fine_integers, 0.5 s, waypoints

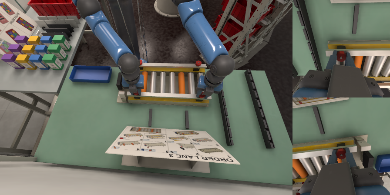R 590 45 117, 0 0 -100, -14 -99 0, 29. L 654 375 115, 0 0 -100, -38 -92 0, 29. Base. Camera 929 98 730, -44 -1 -90, 11 99 -6
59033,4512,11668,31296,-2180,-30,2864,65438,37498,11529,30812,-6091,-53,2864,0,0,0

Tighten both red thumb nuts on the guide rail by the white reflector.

59061,4529,11625,25981,-17687,-10,1867,65569,37560,11582,23731,-20526,67,1864,2,-4,-3
